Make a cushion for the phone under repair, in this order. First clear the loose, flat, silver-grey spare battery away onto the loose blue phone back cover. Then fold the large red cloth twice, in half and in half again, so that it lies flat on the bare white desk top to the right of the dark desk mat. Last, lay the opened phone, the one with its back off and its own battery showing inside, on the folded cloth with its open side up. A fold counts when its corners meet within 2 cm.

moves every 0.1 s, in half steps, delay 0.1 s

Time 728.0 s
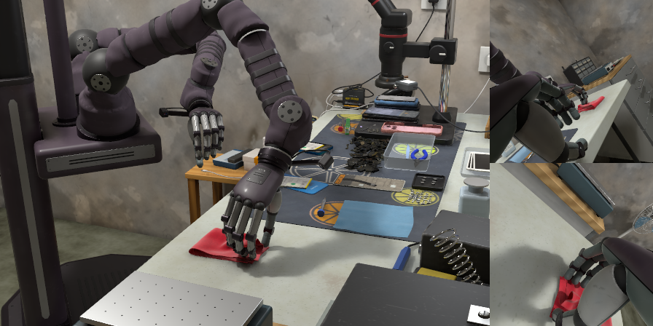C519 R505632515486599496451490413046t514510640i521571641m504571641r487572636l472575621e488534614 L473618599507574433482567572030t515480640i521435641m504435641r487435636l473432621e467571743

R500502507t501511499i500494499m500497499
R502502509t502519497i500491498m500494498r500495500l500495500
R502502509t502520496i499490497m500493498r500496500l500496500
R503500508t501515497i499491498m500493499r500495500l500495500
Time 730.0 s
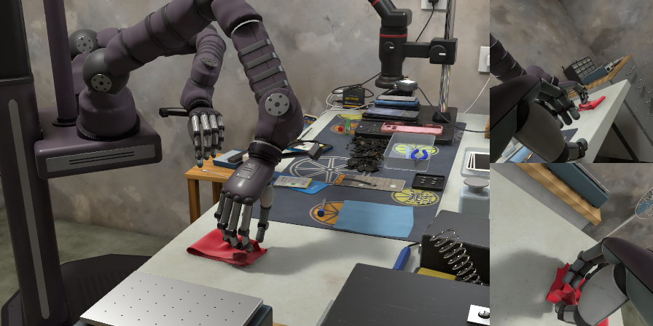C519 R503630517495600499444496417027t515521639i521563641m504563641r487564636l472567621e485529614 L473618599507574433482567572030t515480640i521435641m504435641r487435636l473432621e467571743

hold
Rt500504500i500494500m500495500r500495500l500494500
Rt500504500i500495500m500495500r500495500l500494500
Ri500495500m500495500r500495500l500494500
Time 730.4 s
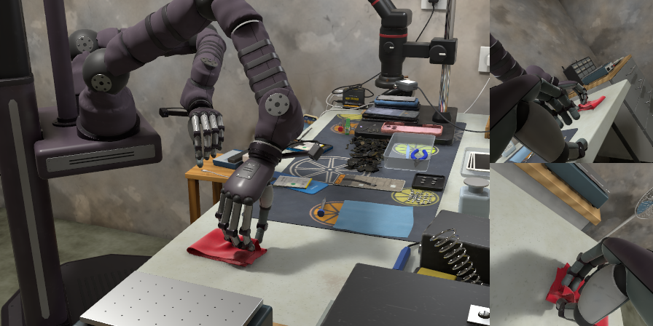C519 R503630517495600499444496417016t515525639i521556641m504556641r487557636l472559621e485529614 L473618599507574433482567572030t515480640i521435641m504435641r487435636l473432621e467571743

Rt500504500i500494500m500495500r500495500l500494500
Rt500504500i500494500m500495500r500495500l500494500
Rt500504500i500494500m500495500r500495500l500494500
Rt500504500i500494500m500495500r500495500l500494499
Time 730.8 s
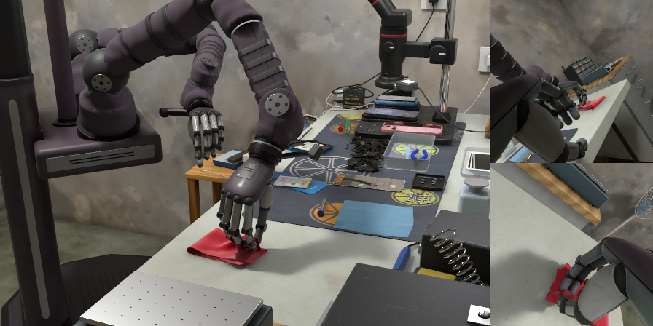C519 R503630517495600499444496417005t515530639i521549641m504550641r487551636l472551621e485529614 L473618599507574433482567572030t515480640i521435641m504435641r487435636l473432621e467571743

Rt500504500i500494500m500495500r500495500l500494499
Rt500505500i500495499m500495499r500495500
Rt500506500m500495500r500495500
Rt500502500m500499500
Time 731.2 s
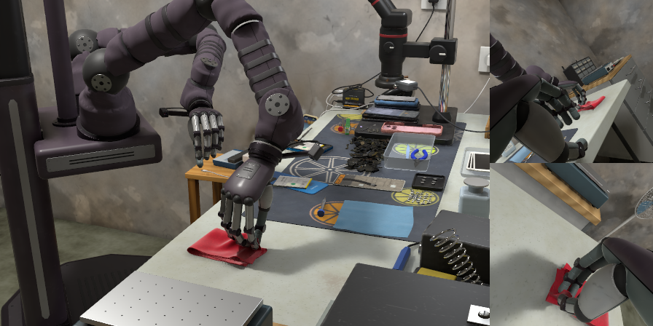C519 R503630517495600499444496417000t515532640i521545642m504544641r487544636l472545620e485529614 L473618599507574433482567572030t515480640i521435641m504435641r487435636l473432621e467571743

Rt500509497i499493497m500498498
Rt501515495i498490496m500496497
Rt501520494i498488495m500495498
Rt502519494m500495498
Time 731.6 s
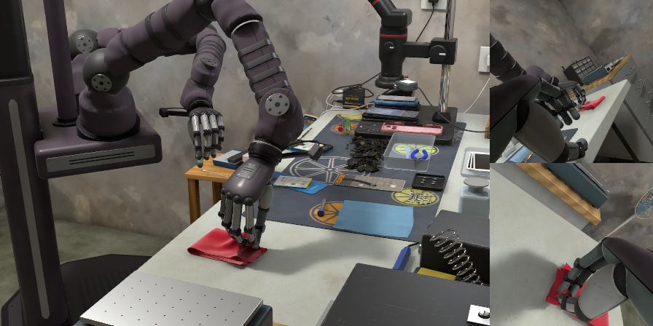C519 R503630517495600499444496417000t514533640i521544642m504544641r487542636l472545620e485529614 L473618599507574433482567572030t515480640i521435641m504435641r487435636l473432621e467571743

hold
hold
hold
hold
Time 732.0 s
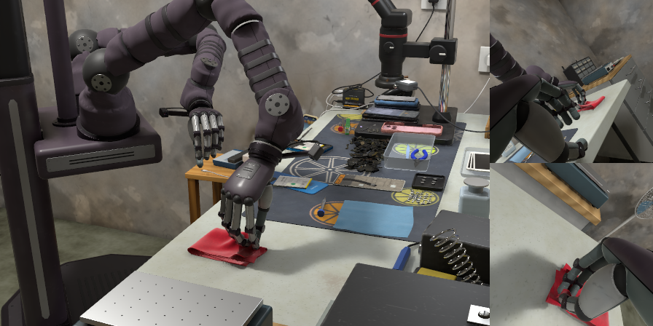C519 R503630517495600499444496417000t514533640i522544642m504544641r487542636l472545620e485529614 L473618599507574433482567572030t515480640i521435641m504435641r487435636l473432621e467571743

hold
hold
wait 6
R493488500496504501500
R487478499492506503500
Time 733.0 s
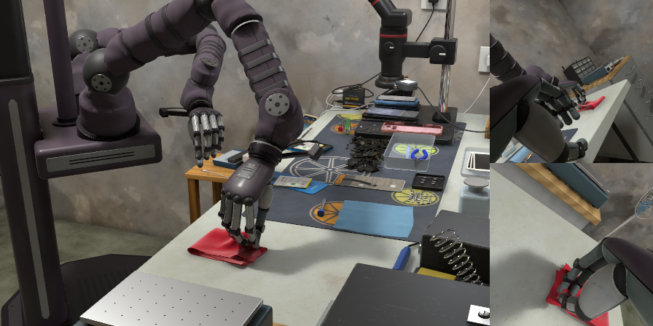C519 R503630517495600499444496417000t514534640i522544642m504544641r487542636l472545620e485529614 L473618599507574433482567572030t515480640i521435641m504435641r487435636l473432621e467571743

R483470500488508504500
R480468500486510505500
R480468500485510506500
R477470499486510508500
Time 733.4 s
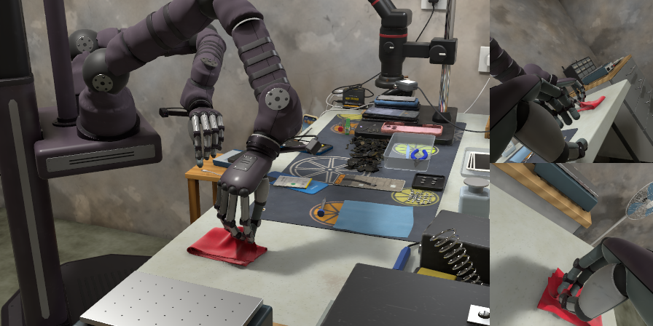C519 R501626516493599493440490420000t514534640i522544642m504544641r487542636l472544620e486529618 L473618599507574433482567572030t515480640i521435641m504435641r487435636l473432621e467571743

R476472498487510509500
R473474497487510509500
R474476495487508509500
R474478492488508511500
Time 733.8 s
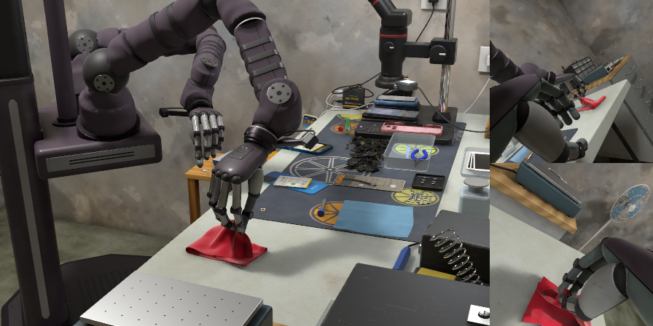C519 R496621515486598484436479426000t514534640i522544642m504544641r487542636l472544620e488530623 L473618599507574433482567572030t515480640i521435641m504435641r487435636l473432621e467571743

R476484488490508510500
R481488487492508509500
R486492491492506506500
R494496495
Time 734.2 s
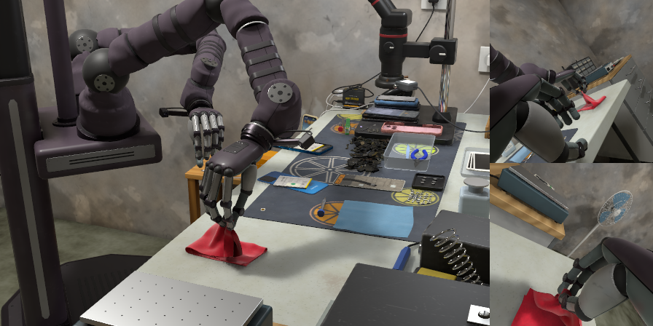C519 R492618513479596479434470431000t514534640i522544642m504544641r487542636l472544620e490533623 L473618599507574433482567572030t515480640i521435641m504435641r487435636l473432621e467571743

hold
R497498500500500500500
hold
hold
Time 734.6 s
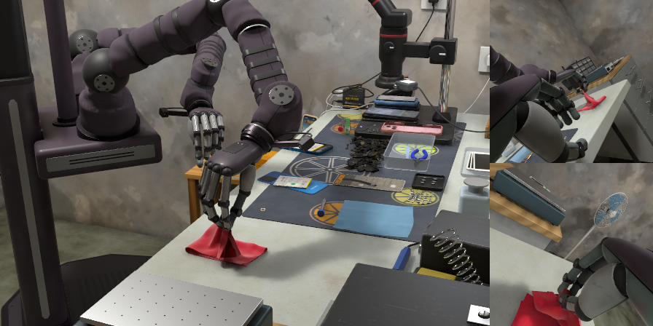C519 R491618512478595478434469432000t514534640i522544642m504544641r487542636l472544620e491534623 L473618599507574433482567572030t515480640i521435641m504435641r487435636l473432621e467571743

hold
hold
hold
hold
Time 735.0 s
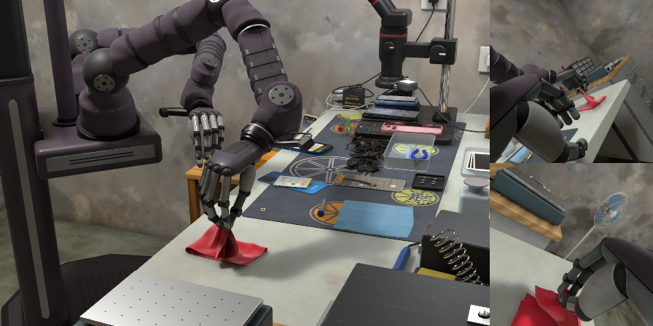C519 R491618512478595478434469432000t514534640i522544642m504544641r487542636l472544620e491534623 L473618599507574433482567572030t515480640i521435641m504435641r487435636l473432621e467571743

hold
hold
hold
hold
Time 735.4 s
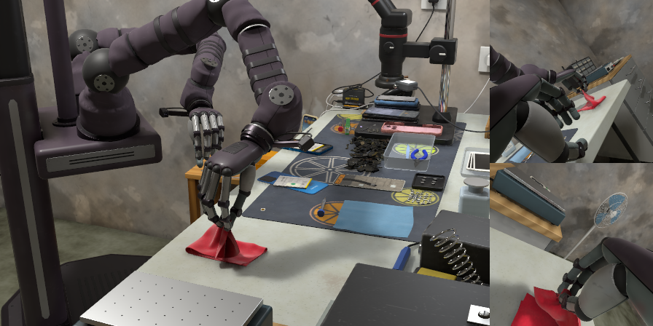C519 R491618512478595478434469432000t514534640i522544642m504544641r487542636l472544620e491534623 L473618599507574433482567572030t515480640i521435641m504435641r487435636l473432621e467571743

hold
hold
hold
hold
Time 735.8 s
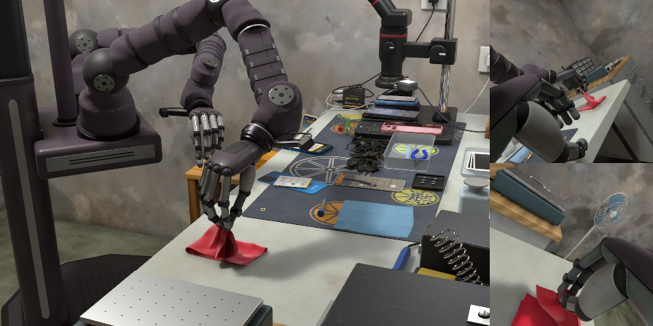C519 R491618512478595478434469432000t514534640i522544642m504544641r487542636l472544620e491534623 L473618599507574433482567572030t515480640i521435641m504435641r487435636l473432621e467571743

hold
hold
hold
hold
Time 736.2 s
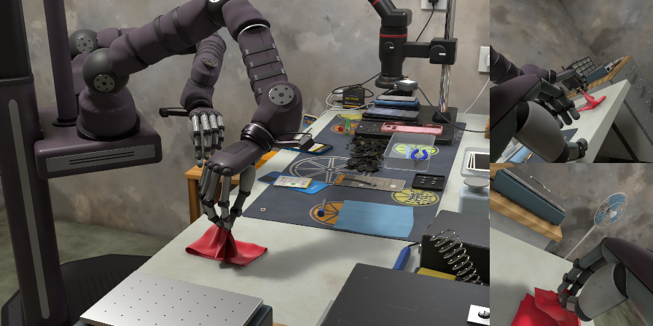C519 R491618512478595478434469432000t514534640i522544642m504544641r487542636l472544620e491534623 L473618599507574433482567572030t515480640i521435641m504435641r487435636l473432621e467571743

hold
hold
hold
hold
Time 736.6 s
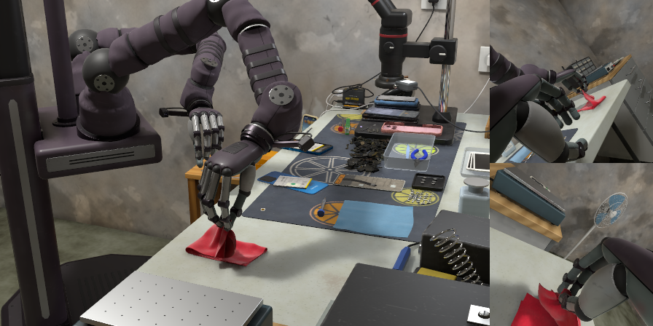C519 R491618512478595478434469432000t514534640i522544642m504544641r487542636l472544620e491534623 L473618599507574433482567572030t515480640i521435641m504435641r487435636l473432621e467571743

hold
hold
hold
hold
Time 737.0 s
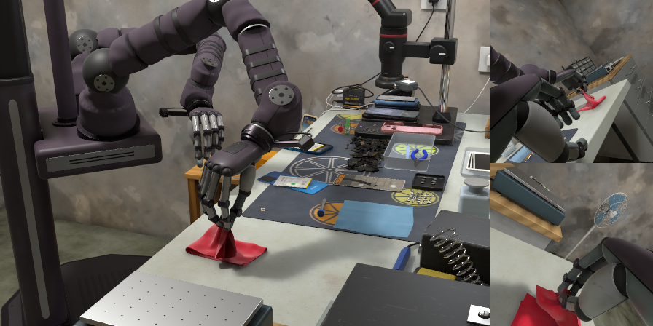C519 R491618512478595478434469432000t514534640i522544642m504544641r487542636l472544620e491534623 L473618599507574433482567572030t515480640i521435641m504435641r487435636l473432621e467571743

hold
hold
hold
hold
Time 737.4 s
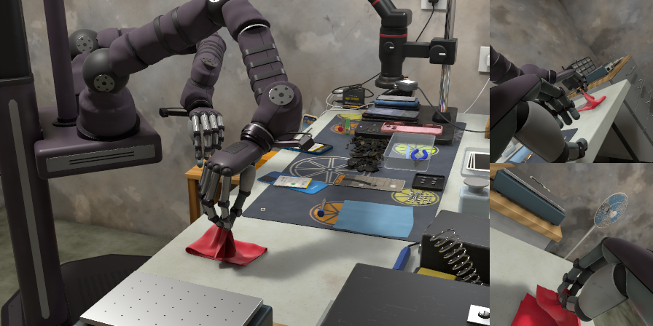C519 R491618512478595478434469432000t514534640i522544642m504544641r487542636l472544620e491534623 L473618599507574433482567572030t515480640i521435641m504435641r487435636l473432621e467571743

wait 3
R504498505500498500500
R509500508498496501500
R511502512497492502500
R511504512497492502500
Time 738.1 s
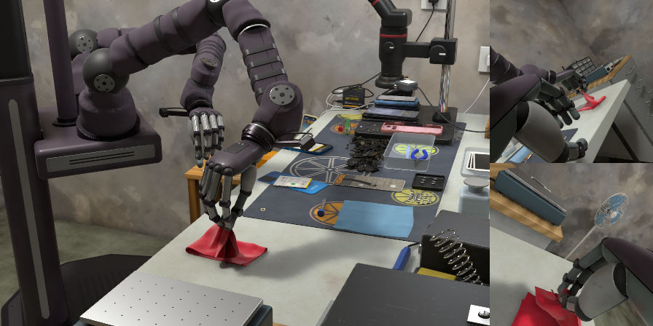C519 R492618513478595477435468431000t514534640i522544642m504544641r487542636l472544620e491534625 L473618599507574433482567572030t515480640i521435641m504435641r487435636l473432621e467571743

R512504513497492502500
R511502512497494502500
hold
R502498503
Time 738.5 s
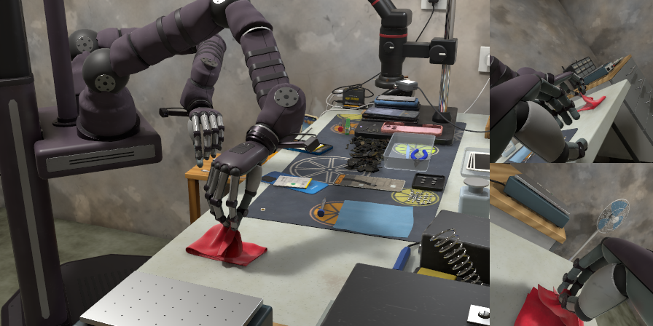C519 R495619515478594474439466429000t514534640i522544642m504544641r487542636l472544620e492536628 L473618599507574433482567572030t515480640i521435641m504435641r487435636l473432621e467571743

hold
hold
hold
hold
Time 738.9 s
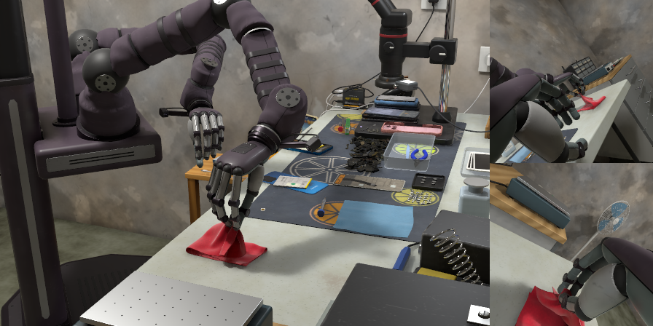C519 R495619515478594474439466429000t514534640i522544642m504544641r487542636l472544620e492536628 L473618599507574433482567572030t515480640i521435641m504435641r487435636l473432621e467571743

hold
hold
hold
hold
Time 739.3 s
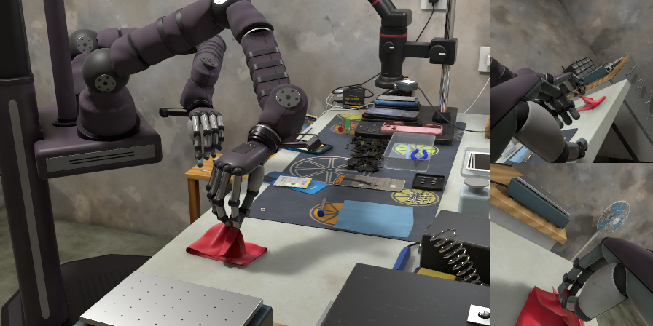C519 R495619515478594474439466429000t514534640i522544642m504544641r487542636l472544620e492536628 L473618599507574433482567572030t515480640i521435641m504435641r487435636l473432621e467571743

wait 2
R501504502496494498500
R506510501491490494500
R508514504486488495500
R510514503485488493500
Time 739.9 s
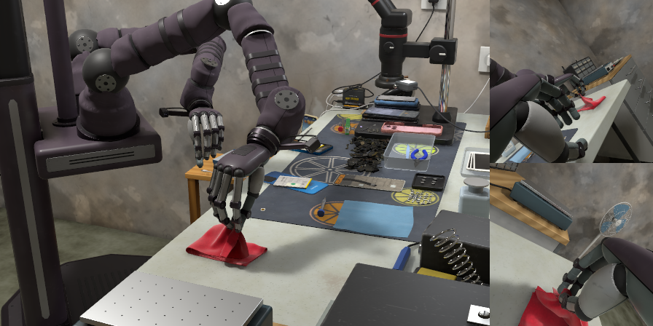C519 R496621515481593469442464427000t514534640i522544642m504544641r487542636l472544620e494538632 L473618599507574433482567572030t515480640i521435641m504435641r487435636l473432621e467571743

R510514503485488493500
R508512501485488493500
R505508504
R500502503496496498500
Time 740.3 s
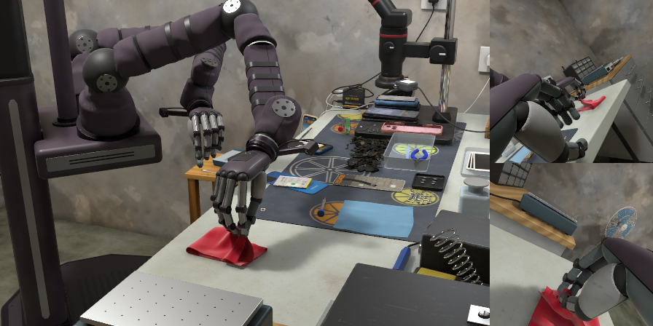C519 R499623514487591460446459427000t514534640i522544642m504544641r487542636l472544620e497545639 L473618599507574433482567572030t515480640i521435641m504435641r487435636l473432621e467571743

R498498501499498498500
hold
hold
hold
hold
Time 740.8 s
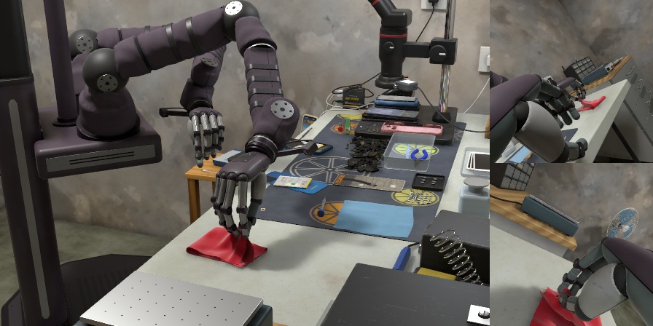C519 R499624514487590459446459426000t514534640i522544642m504544641r487542636l472544620e497545639 L473618599507574433482567572030t515480640i521435641m504435641r487435636l473432621e467571743

hold
hold
R498498501
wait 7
R494492499499504506500e498494487
R492488496499510508500e497496480
R493490490498516511500e500504470
R493496488497518512500e504518465
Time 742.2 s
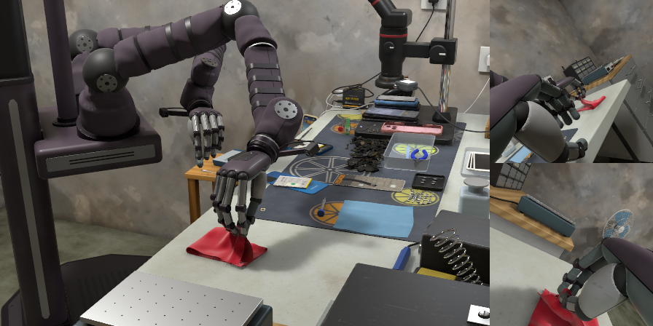C519 R498622514483590459445457429000t514534640i522544642m504544641r487542636l472544620e497544638 L473618599507574433482567572030t515480640i521435641m504435641r487435636l473432621e467571743

R498504491495514514500
R505512496494508512500
R511516505492502509500
R510516507492500506500
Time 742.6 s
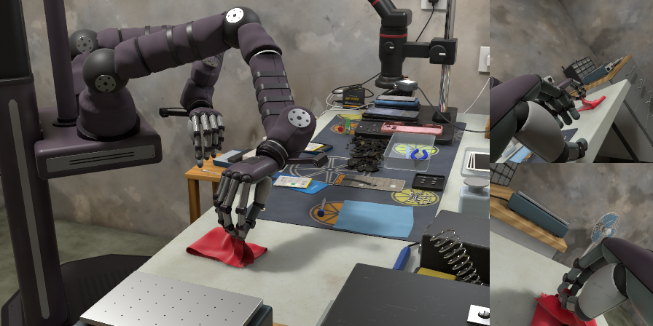C519 R498624512473587458443451435000t514534640i522544642m504544641r487542636l472544620e498548633 L473618599507574433482567572030t515480640i521435641m504435641r487435636l473432621e467571743

R506510505
hold
hold
R498498501500500500500
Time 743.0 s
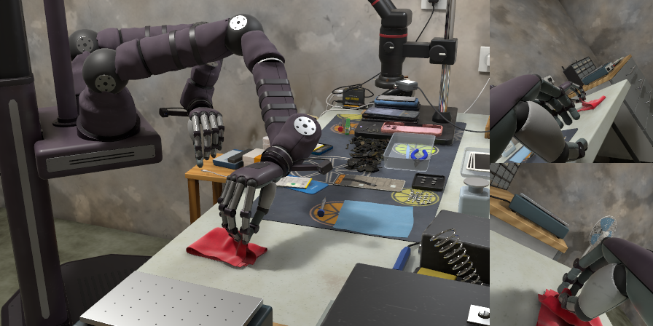C519 R499626513471585456444447436000t514534640i522544642m504544641r487542636l472544620e499553634 L473618599507574433482567572030t515480640i521435641m504435641r487435636l473432621e467571743

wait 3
R504500502497500502500
R511504505495500506500
R514506505493500508500
R514506505493498508500
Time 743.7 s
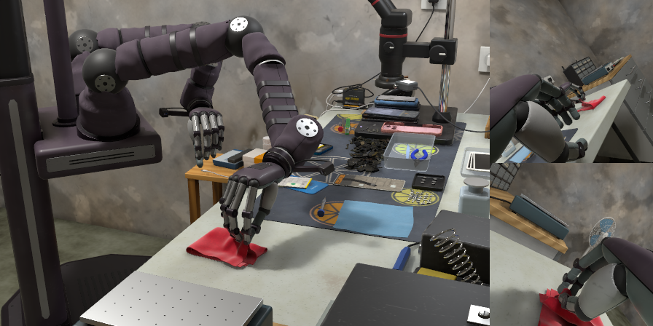C519 R500626513469583454445445437000t514534640i522544642m504544641r487542636l472544620e500556635 L473618599507574433482567572030t515480640i521435641m504435641r487435636l473432621e467571743

R512506506493498508500
R512506506495498506500
R510508507495498506500
R510508507495498506500
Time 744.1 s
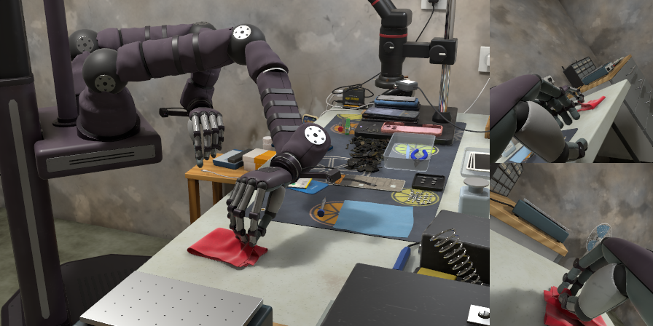C519 R503628514466580451449440439000t514534640i522544642m504544641r487542636l472544620e501560636 L473618599507574433482567572030t515480640i521435641m504435641r487435636l473432621e467571743

R509508508495498506500
R509508508496496505500
hold
R501500504498498501500
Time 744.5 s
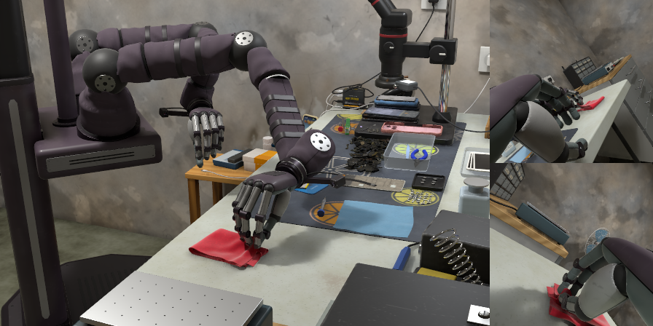C519 R505629515463577448452437440000t514534640i522544642m504544641r487542636l472544620e501563637 L473618599507574433482567572030t515480640i521435641m504435641r487435636l473432621e467571743

hold
R498498501
hold
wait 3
R493486500502502499500
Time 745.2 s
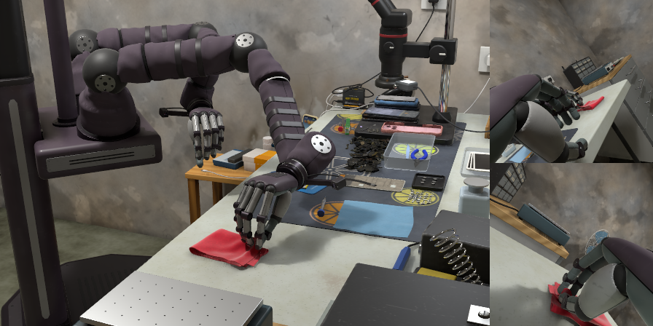C519 R505630515463577447453436440000t514534640i522544642m504544641r487542636l472544620e502564638 L473618599507574433482567572030t515480640i521435641m504435641r487435636l473432621e467571743

R488474501503502498500
R484466499503502498500
R483466500505502496500
R482466499505502496500
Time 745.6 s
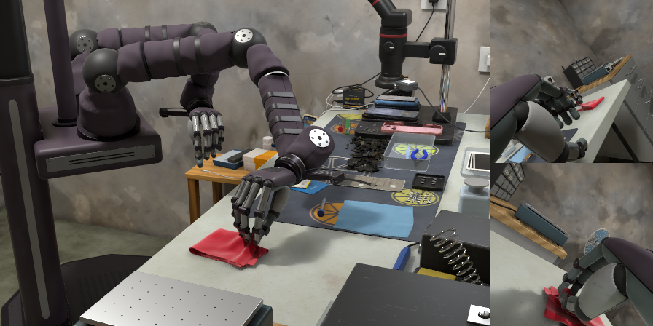C519 R503626515464578449451437439000t514534640i522544642m504544641r487542636l472544620e501559638 L473618599507574433482567572030t515480640i521435641m504435641r487435636l473432621e467571743

R480466500505502496500
R481466501505502496500
R481466501
R481466501502502496500
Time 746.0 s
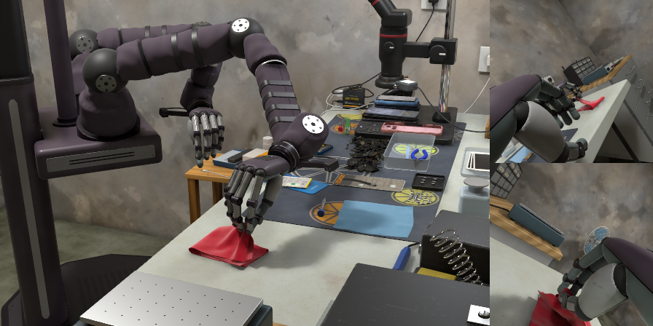C519 R501620515465580452449441438000t514534640i522544642m504544641r487542636l472544620e500553638 L473618599507574433482567572030t515480640i521435641m504435641r487435636l473432621e467571743

R480468500505502496500
R480468503505502496500
R478466501505502496500
R480468503
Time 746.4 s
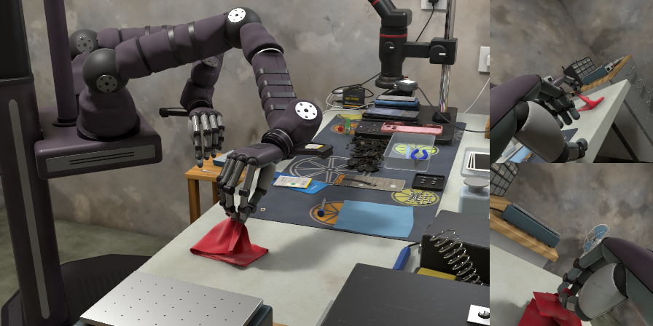C519 R498615515466582454447443437000t514534640i522544642m504544641r487542636l472544620e498548639 L473618599507574433482567572030t515480640i521435641m504435641r487435636l473432621e467571743

R481470501504502495500
R482472503
R482472503505500496500
R487482502
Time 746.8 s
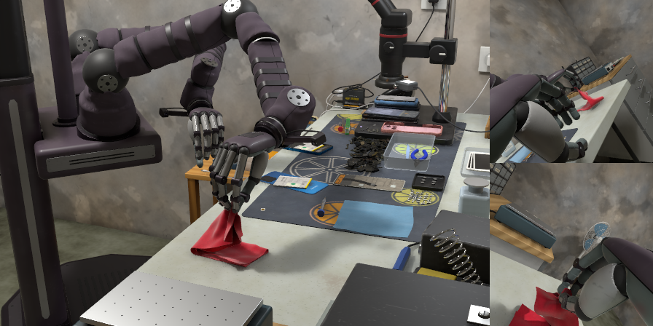C519 R494610516468584457445446436000t514534640i522544642m504544641r487542636l472544620e496542639 L473618599507574433482567572030t515480640i521435641m504435641r487435636l473432621e467571743

R494490502502500499500
hold
hold
hold
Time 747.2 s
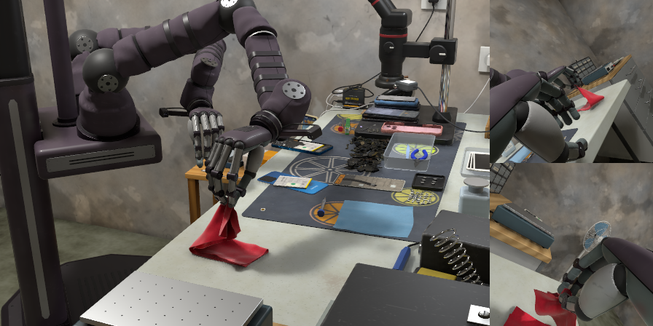C519 R493608516468585458445447435000t514534640i522544642m504544641r487542636l472544620e495540639 L473618599507574433482567572030t515480640i521435641m504435641r487435636l473432621e467571743

hold
R494502495
R490506490
R487510485
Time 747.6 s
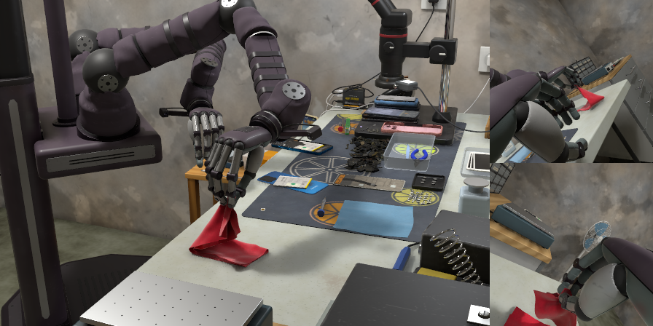C519 R493609515468585458445447435000t514534640i522544642m504544641r487542636l472544620e496541639 L473618599507574433482567572030t515480640i521435641m504435641r487435636l473432621e467571743

R488512484
R489514485
R489514488
R490514490e503510488
